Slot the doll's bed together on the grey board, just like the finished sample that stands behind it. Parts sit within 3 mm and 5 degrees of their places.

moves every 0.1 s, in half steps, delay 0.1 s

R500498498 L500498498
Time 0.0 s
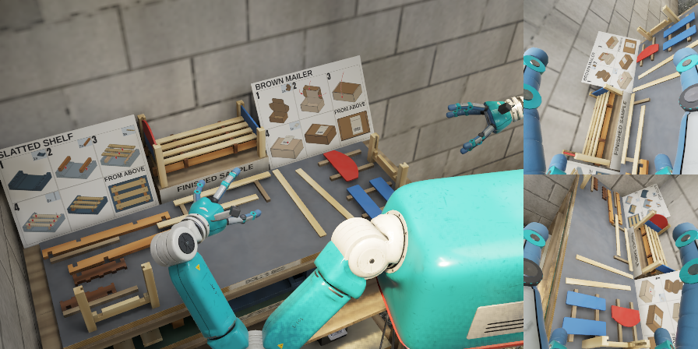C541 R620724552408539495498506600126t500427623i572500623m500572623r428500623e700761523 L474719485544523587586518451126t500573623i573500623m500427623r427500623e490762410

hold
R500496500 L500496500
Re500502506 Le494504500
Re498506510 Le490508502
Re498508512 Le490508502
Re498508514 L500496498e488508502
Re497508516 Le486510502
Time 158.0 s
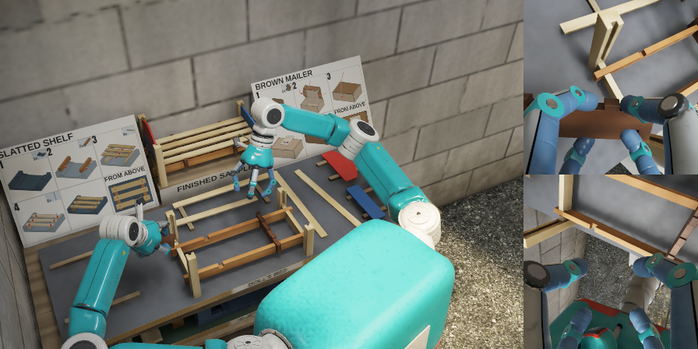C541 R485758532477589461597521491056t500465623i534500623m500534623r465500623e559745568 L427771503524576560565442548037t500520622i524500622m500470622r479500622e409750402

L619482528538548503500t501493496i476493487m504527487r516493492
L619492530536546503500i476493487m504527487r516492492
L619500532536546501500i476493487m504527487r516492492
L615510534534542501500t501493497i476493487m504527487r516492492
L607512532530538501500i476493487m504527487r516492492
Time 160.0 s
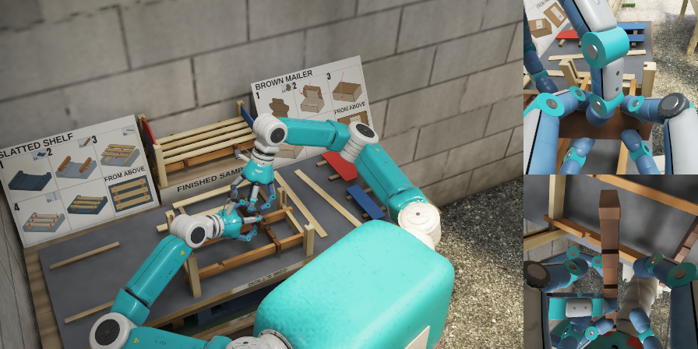C541 R484767527473592472596526492056t500465623i534500623m500534623r465500623e559747569 L484772521568542559571444458037t500521621i524500622m500470622r479500622e414773430

R496518490 Lt501494498i476491488m505528487r515492493
R498508494 Lt501494497i476491487m505528487r515492493
Lt501494497i476491487m505528487r515492493
Lt501494497i476491487m505528487r515492493
Lt501494498i476491488m505528487r515492493
Rt500502500i497500500m500497500r502500500 Lt501494498i476491488m505528487r515492493
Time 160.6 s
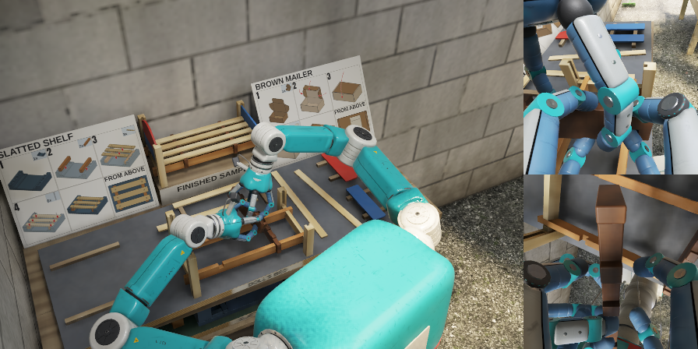C541 R483771526473592472596526493056t500465623i534500623m500534623r465500623e558750568 L484772521568542559571444458037t500520622i524500622m500470622r479500622e414773430

Rt500504500i494500500m500495500r505500500 Lt501494498i476491488m505528487r515492493
Rt500504500m500495500 Lt501494497i476491487m505528486r515492493
Rt500504500i494500500m500495500r505500500 Lt501494497i476491487m505528486r515492493
Rt500504500i494500500m500495500r505500500 Lt501494497i476491487m505528486r515492493
Rt500504500i494500500m500495500r505500500 Lt501494497i476491487m505528486r515491493
Rt500504500i494500500m500495500r505500500 Lt501494497i476491487m505528486r515491493
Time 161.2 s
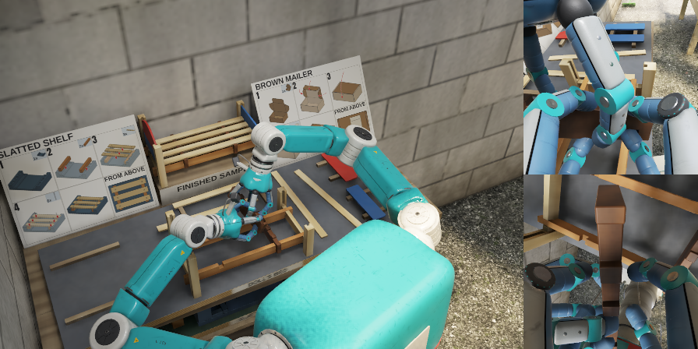C541 R483771526473592472596526493044t500471623i527500623m500528623r471500623e558750568 L484772521568542559571444458037t500520622i524500622m500470622r479500622e414773430

Rt500504501i494500500m500495500r505500500 Lt501494497i476491487m505528486r515491493
Rt500504501i494500500m500495500r505500500 Lt501495497i476491487m505528486r515491493
Rt500504500i494500500m500495500r505500500 Li476491487m505528486r515491493
Rt500506500i494500500m500495500r505500500 Lt501494498i476491488m505528487r515491494
Rt500506500i494500500m500495500r505500500 Lt501494498i476492487m505528486r515491493
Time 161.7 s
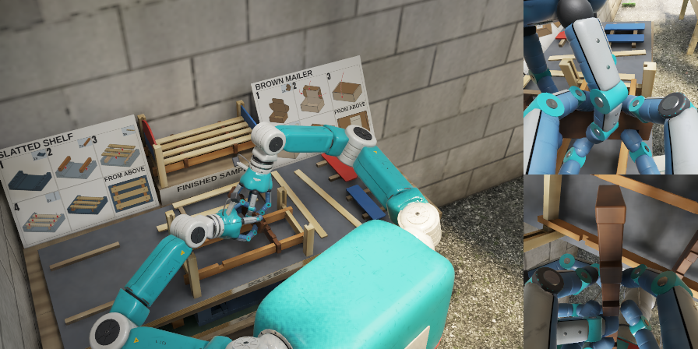C541 R483771526473592472596526493031t500477624i519500624m500521623r478500623e558750568 L484772521568542559571444458037t500521621i524500622m500470622r479500622e414773430

Rt500505500i494500500m500494500r505500500 Lt501495498i476492487m505528486r515491493
Rt500506500m500494500r505500500 Lt501495498i476492488m505528487r515491493
Rt500502500i499500499m500494500r505500500 Lt501495498i476492488m505528487r515491493
Rt500503498i493500497m500495498r504500498 Lt501495498i476492488m505528487r515491493
Rt500512493i480500489m500484490r516500491 Lt501495498i476492488m505528487r515491493
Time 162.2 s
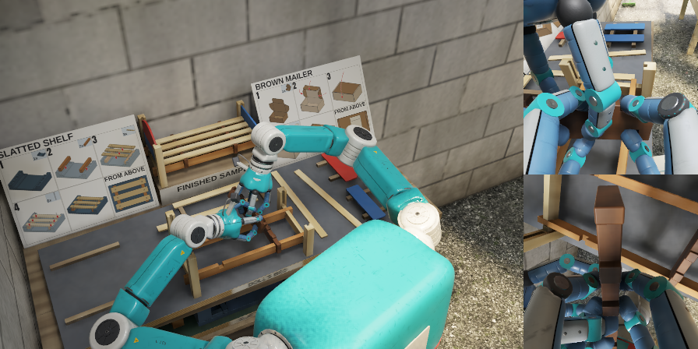C541 R483771526473592472596526493019t500483624i515500625m500516624r483500624e558750568 L484772521568542559571444458037t500521621i524500622m500470622r479500622e414773430

Rt500520488i470500480m500474481r526500482 Lt501495498i476492488m505528487r515491493
Rt500522486i468500476m500471478r530500479 Lt501495498i476492488m505528487r515491493
Rt500521487m500472480 Lt501495498i476492488m505528487r515491493
Lt501495498i476492488m505528487r515491493
Lt501495498i476492488m505528487r515491493
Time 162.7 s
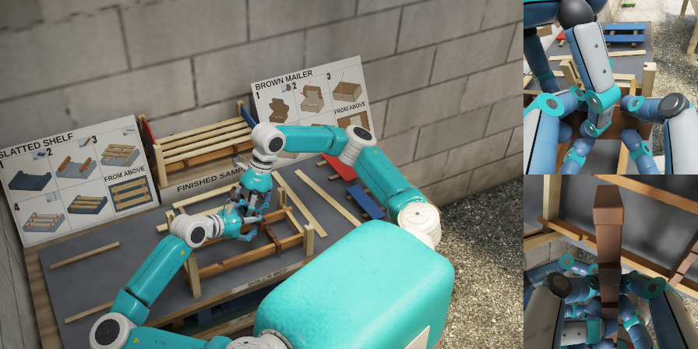C541 R483771526473592472596526493014t500485622i512500623m500513622r485500622e558750568 L484772521568542560571444458037t500521622i524500622m500470622r479500622e414772430

Lt501495498i476492488m505528487r515491493
Lt501495498i479493489m504524489r513493494
Lt500498499i491497497m502511497r505497498
Lt500501500i501500500m500499500r499500500
Lt500502500i502500500m500498500r498500500
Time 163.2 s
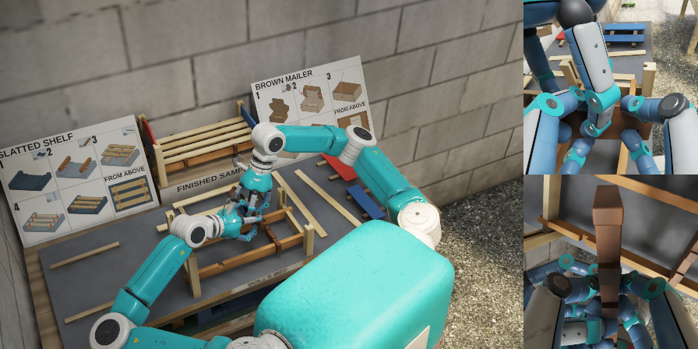C541 R483771526473592472596525493014t500485622i512500623m500513622r485500622e558750568 L484772521568542560571444458038t500521622i524500622m500469622r478500622e414773430

Lt500503500i503500500m500498500r497500500
Lt500504500i503500500m500497500r495500500
Lt500510501i507500500m500493500r488500501
Li508500500m500493500r486500501
Lt500507501i508500500m500496501r485500502
Li507500501m500501501r485500502
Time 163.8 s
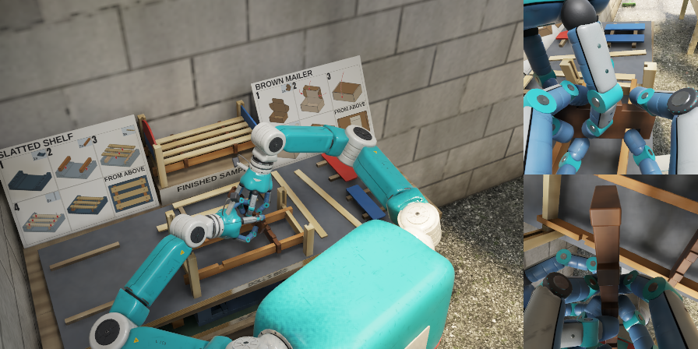C541 R483771526474592472596525493014t500485622i512500623m500513622r485500622e558750568 L484771521568542560571444458056t500531623i533500623m500462622r473500621e414772430

Lm500504501r484500503
Lt500501500i501500500m500505500r484500502
Li498500500r484500502
Li497500500r484500502
Li497500500r492500501
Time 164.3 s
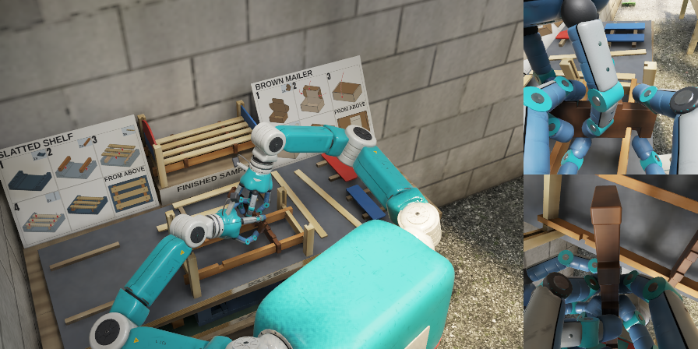C541 R483771526473592472596526493014t500485622i512500623m500513622r485500622e558750568 L484772521568542559571444458055t500534623i537500623m500465623r459500623e414772430

L496494494i497500500r505500500e496494492
L488490488r510500499e494490486
L477484479i499500500
L465478471
L451470462496494498500
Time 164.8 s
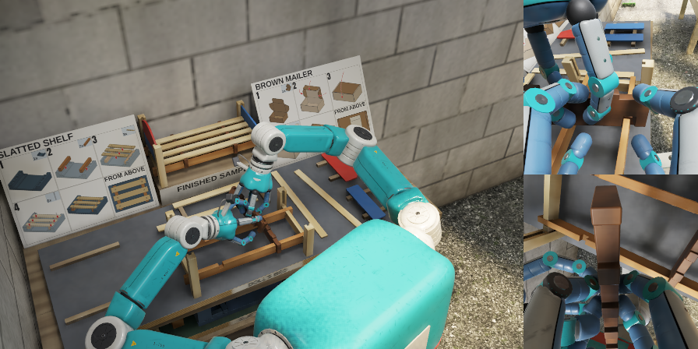C541 R483771526473592472596526493014t500485622i512500623m500513622r485500622e559750568 L480770517568542559571444458055t500534623i534500623m500466623r464500623e413771427

R498498498 L437466458490488496500
R488506494502504494500 L423464455484478489500
R474518489502508486500 L409464457476468485500
R451532480501514474500 L405464459473460481500
R433544476501520466500 L409468463471458479500
